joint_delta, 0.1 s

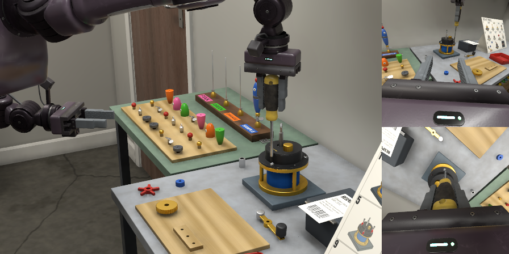R joints 131 71 -135 93 -84 12 91, 447 -460 234, 0 0 -100, -28 96 0, 33. L joints -28 31 -38 121 -13 11 1, 297 -78 159, 50 -87 1, -87 -50 0, 49. Torso joints 781. Base. Camera -629 -1207 693, 69 63 -36, 67 -75 -4

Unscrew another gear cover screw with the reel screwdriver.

R488500510494500498661467 L500500500501500499500500 B500500500
